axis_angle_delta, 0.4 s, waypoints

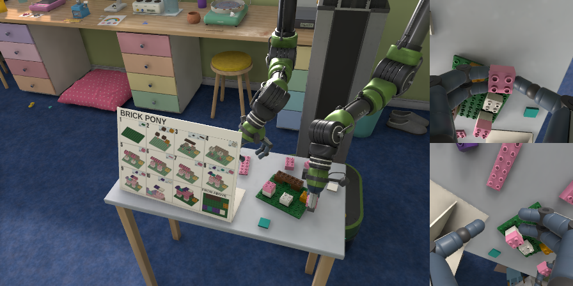R 458 -257 97, 1 0 -100, -61 79 0, 43, tips 0 -30 130, 12 30 131, -12 30 131. L 554 -42 48, -1 0 -100, 100 -6 -1, 27, tips 0 22 129, 12 -22 130, -12 -22 130. Base. Camera 1244 -96 848, -72 -26 -65, -30 95 -5

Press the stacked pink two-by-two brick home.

right position: -4.2 -5.3 -1.9; rotation: 0.00 0.01 -1.00 22.7; gripper: 4.3; thumb: 0.0 0.0 0.0; index: 0.0 0.0 0.0; middle: 0.0 0.0 0.0
left position: -1.2 -7.3 1.0; rotation: 0.01 0.02 -1.00 14.3; gripper: 1.2; thumb: 0.0 -0.7 -0.3; index: 0.0 0.5 -0.2; middle: 0.0 0.5 -0.2
base: 0.0 0.0 0.0
